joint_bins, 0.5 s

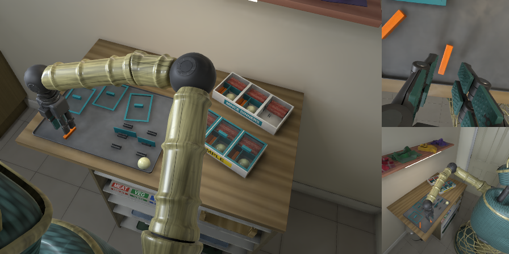R joints 112 2 73 99 -69 -72 109, 585 254 75, -1 0 -100, -32 -95 0, 33. Torso joints 592. Base. Camera 43 -258 954, 58 5 -82, 16 -99 5

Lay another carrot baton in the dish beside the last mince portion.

121 125 120 127 121 136 132 75 128 128 128 128
